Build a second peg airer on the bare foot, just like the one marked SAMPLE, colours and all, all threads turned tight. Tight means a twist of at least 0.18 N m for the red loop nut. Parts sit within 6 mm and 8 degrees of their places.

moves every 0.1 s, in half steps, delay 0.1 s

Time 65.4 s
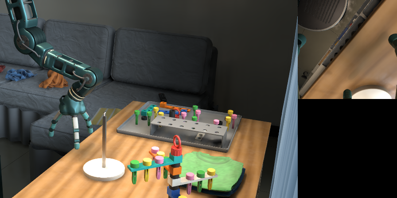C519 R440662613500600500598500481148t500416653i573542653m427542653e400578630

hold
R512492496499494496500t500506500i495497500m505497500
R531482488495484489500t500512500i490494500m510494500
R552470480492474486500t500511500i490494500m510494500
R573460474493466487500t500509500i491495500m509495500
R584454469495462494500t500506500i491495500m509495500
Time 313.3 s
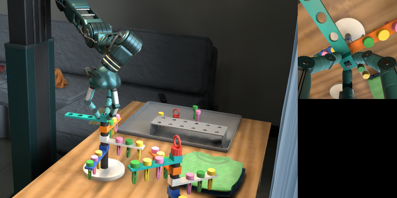C519 R472624575498600501596502527025t500479652i517510652m480511652e460572638

Rt499508496i496497498m508490496
Rt499509496i496497498m508490495
Rt500505498i498498499m505494498
Rt500501500i499500500m501499500
R500502500t500499500i501500500m499500500
Rt500499500i501501500m499501500
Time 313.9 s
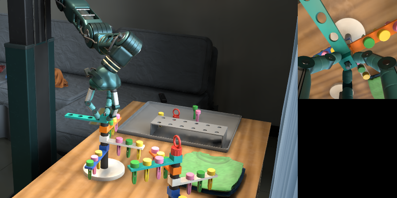C519 R472625575498600501596502527027t500479652i517510652m479512652e460572638

R500500500t500498500i502501500m499501500
R500496500t500497500i503501500m498501500
R500484500
R500460500
R508446504500498500500t500499500i502501500
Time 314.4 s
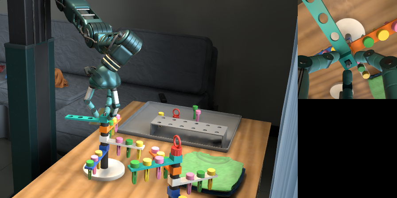C519 R472622575498600501596502527033t500475652i520512652m477513652e460572638

R533452515500490500500t500499500i502501500
R562470527500480500500i502501500
R583496539500472500500t500499500
R593518546500468500500
R596526551500466500500
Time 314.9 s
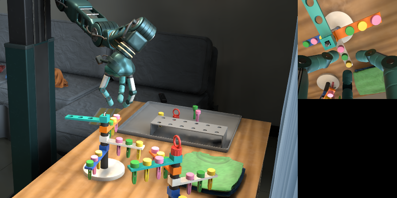C519 R485615582498600500591502542036t500474652i522513652m477513652e466571641

R593526556500466500500
R591526560500466500500
R587526563500466497500
R585526567500466497500
R583526571502466499500
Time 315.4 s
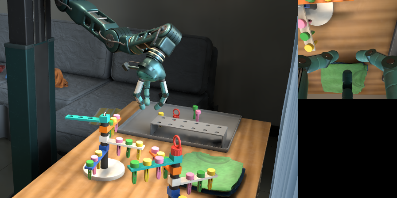C519 R510622597498600500573501568036t500474652i522513652m477513652e477578653

R580526573500466500500
R577524575499466498500
R575526579500466497500
R571524582502466499500
R567526585500466500500
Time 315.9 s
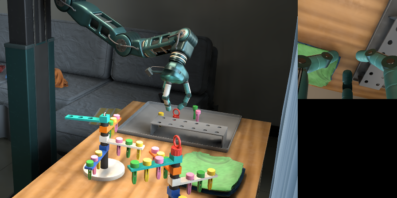C519 R531629617499600500548501588036t500474652i522513652m477513652e486585667

R563524587500466500500
R560526590502466499500
R557524592502466499500
R551526594500466497500
R548526596500466497500
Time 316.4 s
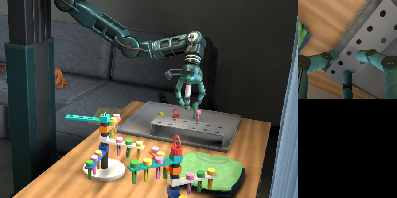C519 R547636641499600500518501598036t500474652i522513652m477513652e491589682

R543526597500468500500
R542524598500466500500
R537526602502466499500
R533526604502466499500
R528526603502466499500
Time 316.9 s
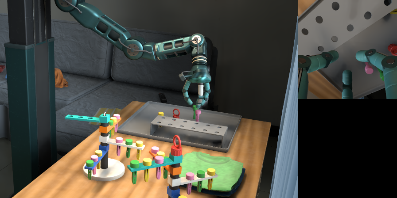C519 R558643668499600499487500599036t500474652i522513652m477513652e492594696

R523522597502468499500
R517520584500474500500
R512514561500482500500
R504508529502490499500
R502502506
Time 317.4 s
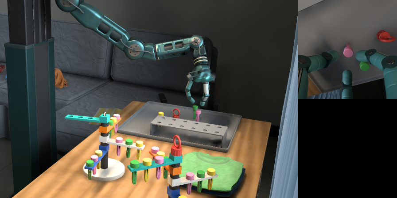C519 R563648689500600499464500593036t500474652i522513652m477513652e492597708

hold
hold
R498522501
R498544501
R498554501
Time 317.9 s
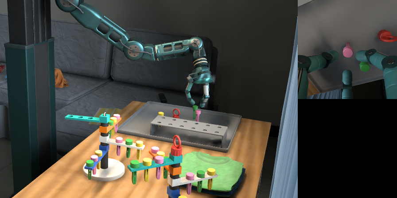C519 R563651689500600500464500593036t500474652i522513652m477513652e491598708

R500548500
R500530500
hold
hold
hold
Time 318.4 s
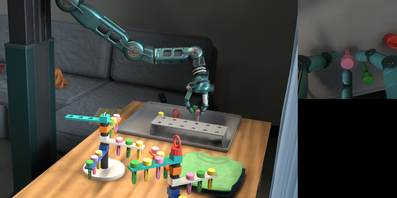C519 R563659689500600500464500593036t500474652i522513652m477513652e491598708

Rt500502500i499499500m502499500
Rt500504500i497498500m504498500
hold
Rt500504500i497498500m504498500
Rt500504500i497498500m504498500
Rt500504500i497498500m504498500
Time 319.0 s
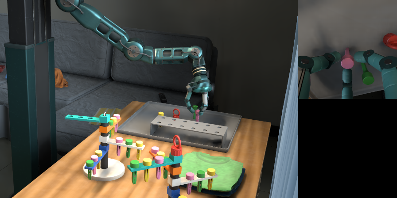C519 R563659689500600500464500593027t500478652i519511652m481511652e491598708

Rt500504500i497498500m504498500
Rt500504500i497498500m504498500
Rt500504500i496498500m504498500
Rt500501499i497498499m503498498
Rt500504497i493496496m507496495
Rt500508496i489494494m511494494
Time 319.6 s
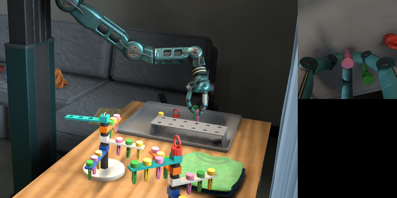C519 R563659689500600500464500593020t500482652i516509653m484509653e491598708

hold
Ri491495495
Rt500507497
hold
hold
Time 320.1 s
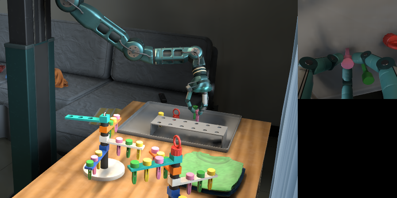C519 R563659689500600500464500593018t500483652i516509652m485509652e491598708

R495478489
R487456475500502500500
R471446450500506500500
R458448429500506500500
R451450419500506500500
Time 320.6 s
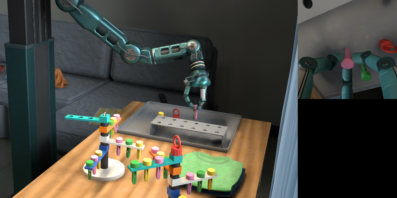C519 R559650682501600500466500594018t500483652i516509652m485509652e488601706

R449450419500508503500
R444452419500508503500
R444452422500508500500
R442454423500508500500
R439454423500508503500
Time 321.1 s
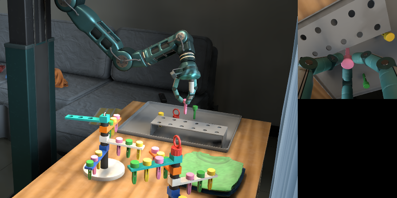C519 R545637661501600500473500596018t500483652i516509652m485509652e482607695

R436456423500508503500
R435458424500508500500
R433460425500508500500
R433460425498508501500
R433462425500510503500
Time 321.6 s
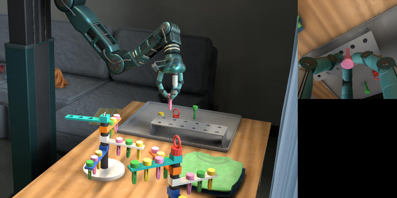C519 R527625640501600500480500598018t500483652i516509652m485509652e477607683

R430466424501510502500
R430468424500508500500
R428470424500508500500
R428472424500510500500
R426476425498510501500
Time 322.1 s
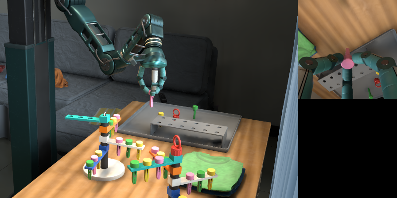C519 R508617620501600500488500599018t500483652i516509652m485509652e471605670

R426480425498510501500
R426482425500510500500
R423484425500510500500
R420488427498508501500
R418488428498508501500
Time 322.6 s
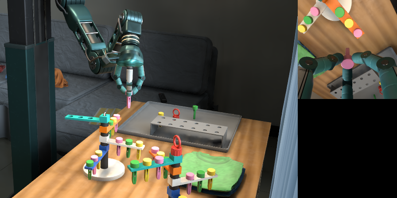C519 R488612600500600500497500600018t500483652i516509652m485509652e462601657

R418490431500508500500
R417494434500510500500
R417496437498508501500
R426498450498506501500
R442498461499506498500
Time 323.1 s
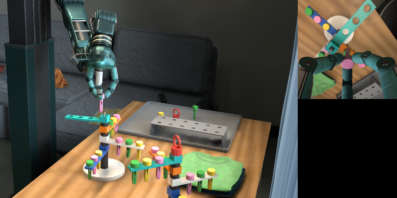C519 R466610582500600500505500600018t500483652i516509652m485509652e450597646

R468500479
hold
R501500502
hold
hold
